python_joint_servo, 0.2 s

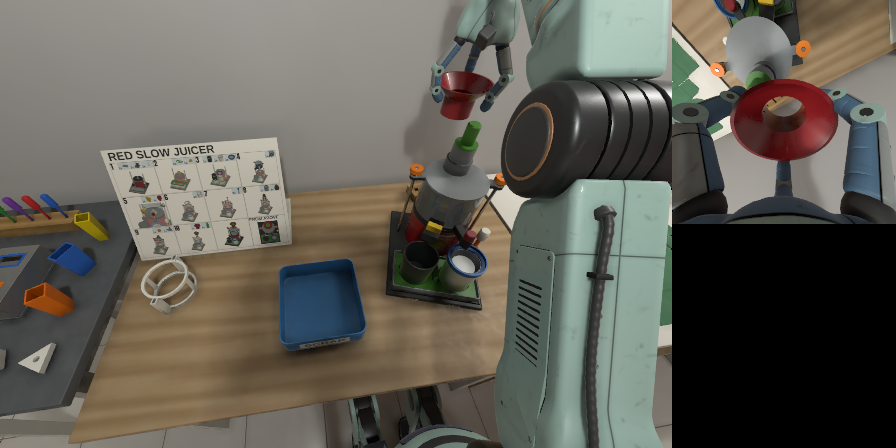R joints 13 30 29 3 110 -41, 536 -114 408, 0 0 -100, 87 49 0, 79, tips 0 -53 147, 39 21 146, -39 22 146. Torso joints 160. Base. Head -8 51. Camera 57 199 644, 62 -9 -78, -14 -99 0
arm.servo_j([0.232, 0.517, 0.512, 0.047, 1.919, -0.724])
arm.gripper.move(0.079)
arm.move_thumb(0.000, -0.053, 0.147)
arm.move_index(0.039, 0.021, 0.146)
arm.move_middle(-0.039, 0.022, 0.146)
torso.move(0.160)
base.move(0.000, 0.000, 0.000)
head.move(-0.139, 0.890)

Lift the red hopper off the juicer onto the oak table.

arm.servo_j([0.178, 0.520, 0.585, 0.035, 1.841, -0.537])
arm.gripper.move(0.064)
arm.move_thumb(0.000, -0.046, 0.147)
arm.move_index(0.031, 0.015, 0.145)
arm.move_middle(-0.031, 0.015, 0.145)
head.move(-0.136, 0.890)
